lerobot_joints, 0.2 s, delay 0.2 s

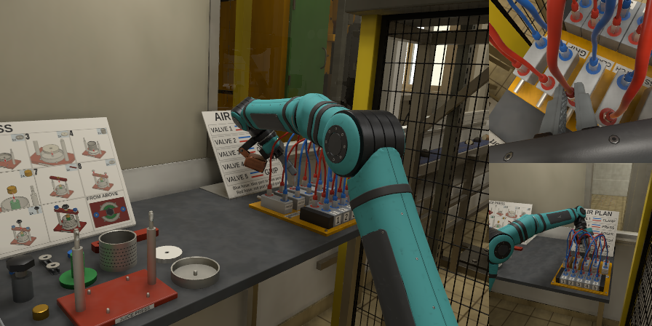R joints 29 29 66 -37 104 -65, 709 -511 107, -56 -36 -75, -54 84 0, 12. Base. Camera 70 540 402, 60 -76 -22, -78 -63 4
{"j1.pos": 29.1, "j2.pos": 29.3, "j3.pos": 66.1, "j4.pos": -37.1, "j5.pos": 103.8, "j6.pos": -64.6, "grip.pos": 11, "forward.pos": 0.0, "left.pos": 0.0, "turn_left.pos": 0.0}

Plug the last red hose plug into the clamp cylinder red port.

{"j1.pos": 29.2, "j2.pos": 29.4, "j3.pos": 66.7, "j4.pos": -36.8, "j5.pos": 103.5, "j6.pos": -64.6, "grip.pos": 0, "forward.pos": 0.0, "left.pos": 0.0, "turn_left.pos": 0.0}
